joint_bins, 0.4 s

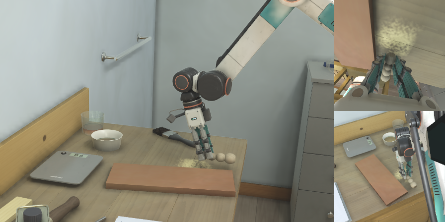R joints 41 58 145 -2 108 -17, 472 -396 56, -26 19 -95, -43 -90 -6, 28. Torso joints 228. Camera 997 1026 685, -25 -92 -31, -97 25 4

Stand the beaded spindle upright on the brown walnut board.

140 111 120 186 115 72 1 128
